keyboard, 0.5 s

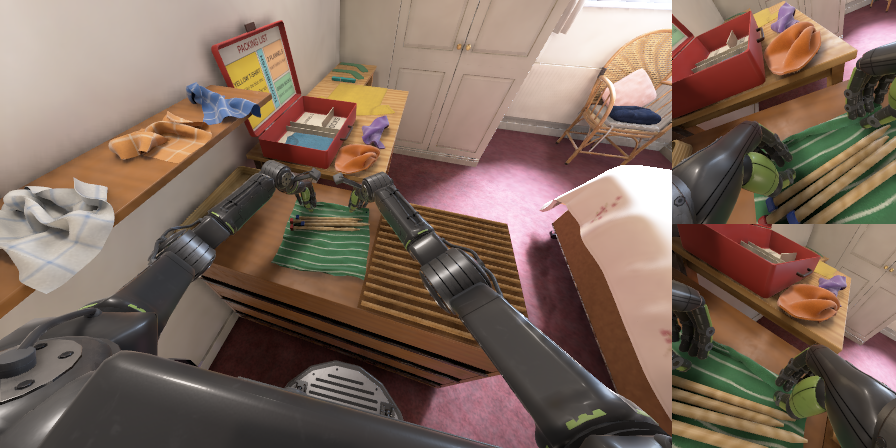R 57 575 557, -26 97 1, 15 3 99, 5, tips 15 38 124, 21 58 125, 4 58 125, -13 58 122, -27 61 109. L -86 577 563, 24 96 -16, -14 -13 -98, 9, tips 15 -35 124, 21 -59 125, 4 -59 125, -12 -59 122, -28 -61 109. Base. Head 12 50. Camera 1308, 0 77 64, 100 0 0

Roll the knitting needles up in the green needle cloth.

R> d1 f15 k2 z2 L> d1 f13 s1 k2
